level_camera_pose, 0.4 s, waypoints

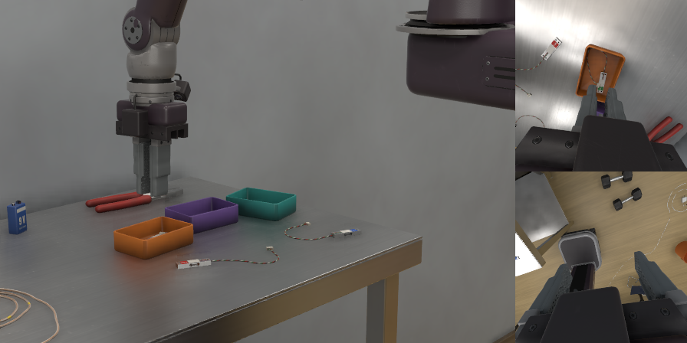R 406 124 1519, 0 100 0, 81 0 58, 94. L -154 313 1202, -2 100 -4, -83 1 56, 16. Camera 404, 0 24 97, 100 1 0
R601531630500600500581500558094 L461578550498600496417501556016

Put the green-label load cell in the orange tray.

L463571551498600495417501556089
